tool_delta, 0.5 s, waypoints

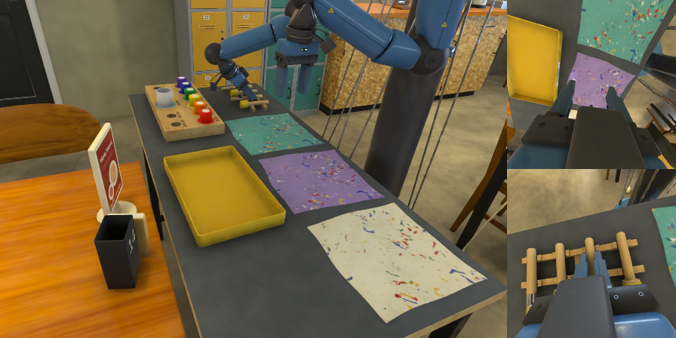R 15 482 1275, 61 75 24, 36 0 -93, 14. L 111 295 834, -4 100 2, 87 3 49, 60. Base. Camera 509, 3 54 84, 100 -5 0

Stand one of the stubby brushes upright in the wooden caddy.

R502517454499484497495 L500500501 B500501500
